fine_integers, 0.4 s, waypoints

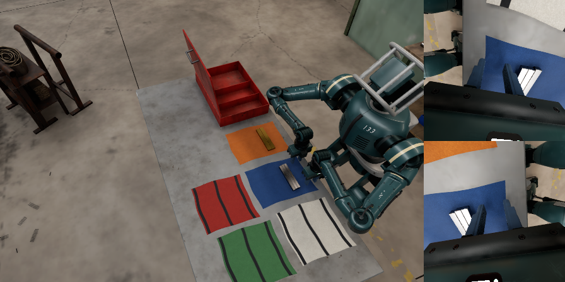R 304 -93 29, 0 -1 -100, -100 0 0, 34. L 303 46 31, 0 -1 -100, 100 -1 0, 34. Base. Camera 987 610 1319, -19 -59 -78, -94 34 -3
30403,-9286,2910,22140,-22220,40,3355,30276,4594,3086,22322,22073,-124,3441,0,0,0

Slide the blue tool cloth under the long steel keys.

30495,-9299,1373,22152,-22233,37,3355,30614,4578,1399,22323,22073,-123,3441,25,20,0
